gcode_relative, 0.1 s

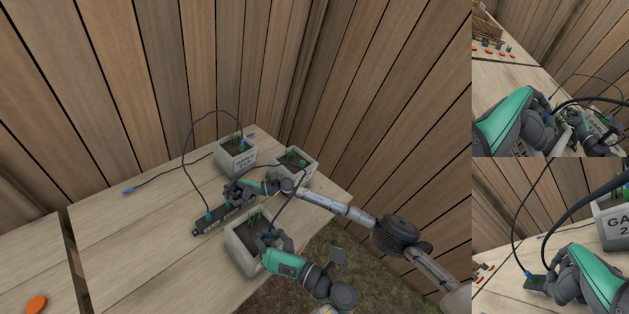R 725 -77 82, 1 91 -41, 100 -1 1, 0, tips 18 40 106, 18 57 108, 6 45 63, -10 43 56, -22 42 51. L 537 -75 176, 81 -48 -33, -51 -86 0, 0, tips 18 -37 105, 19 -54 107, 6 -45 63, -10 -41 57, -22 -42 51. Base. Camera 393 186 722, 54 -47 -70, -62 -78 5

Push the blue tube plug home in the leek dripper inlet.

T2 G91 G1 X0.0 Y0.0 Z0.0 A0.0 B0.0 C0.0 S0.4
